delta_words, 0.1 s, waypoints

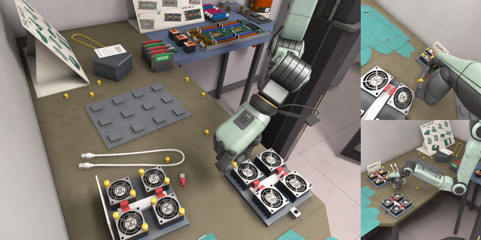R 160 513 380, 0 100 -1, -84 0 -54, 1, tips 23 41 128, 25 69 130, 8 54 76, -14 52 68. Base. Camera 594, 4 69 73, 100 -5 0

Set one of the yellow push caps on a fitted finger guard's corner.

R right 16 down 12 away 19 tipaway 0 close 1t501504499i501496498m500499500r500500500
